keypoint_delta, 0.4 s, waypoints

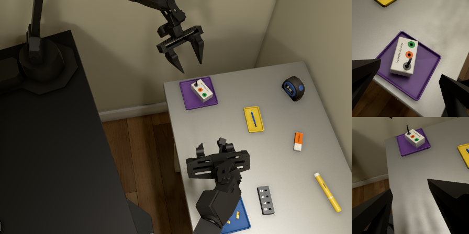R 92 884 365, -10 66 74, 99 -2 15, 40. L 47 958 677, 37 73 -58, -83 -2 -56, 65. Camera 1056, 0 89 46, 100 0 0

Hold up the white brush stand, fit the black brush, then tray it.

R500500500500500500500500500 L489479515505493494505493493
